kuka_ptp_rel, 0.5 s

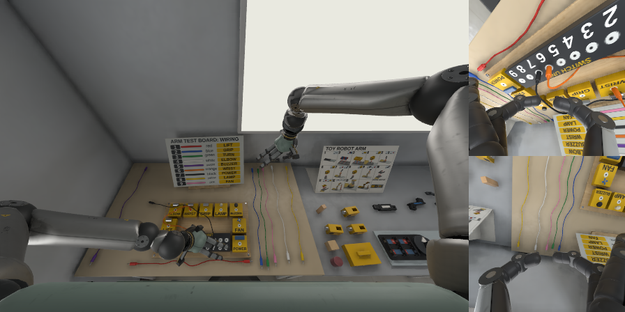R joints 107 28 -126 85 -63 16 42, 596 -213 287, 0 0 -100, -25 97 0, 16, tips 0 -18 129, 23 103 129, 0 16 130, -23 103 129. L joints 53 55 -116 128 -10 -51 -9, 318 121 106, 33 -29 -90, 61 79 -3, 17, tips 0 19 129, 23 -102 129, 0 -16 131, -23 -102 129. Torso joints 879. Base. Head 0 49. Camera 133 1 843, 66 0 -75, 0 -100 0

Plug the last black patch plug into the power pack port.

R: PTP_REL {A1 0.10, A2 0.07, A3 0.05, A4 0.27, A5 -0.05, A6 -0.10, A7 0.16}
R: GRIP(16.5)
L: PTP_REL {A1 20.99, A2 -5.60, A3 -0.56, A4 3.87, A5 -41.91, A6 13.04, A7 37.17}
L: GRIP(16.2)
